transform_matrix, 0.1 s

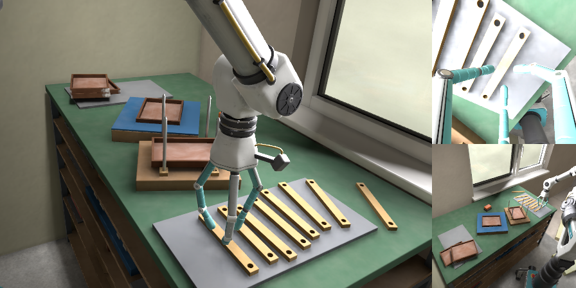R 161 -643 846, 0 0 -100, -81 58 0, 40, tips 0 -26 200, 22 13 199, -23 13 200. Base. Camera -366 -798 1290, 85 30 -44, 37 -92 8
matrix: -0.584 -0.811 -0.002 0.161 -0.811 0.584 0.003 -0.643 -0.001 0.004 -1.000 0.846; gripper: 0.040; thumb: 0.000 -0.026 0.200; index: 0.022 0.013 0.199; middle: -0.023 0.013 0.200
base: 0.000 0.000 0.000

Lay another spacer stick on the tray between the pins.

matrix: -0.585 -0.811 -0.002 0.161 -0.811 0.585 0.003 -0.642 -0.001 0.004 -1.000 0.824; thumb: 0.000 -0.027 0.200; middle: -0.023 0.014 0.200
base: 0.000 0.000 -0.001
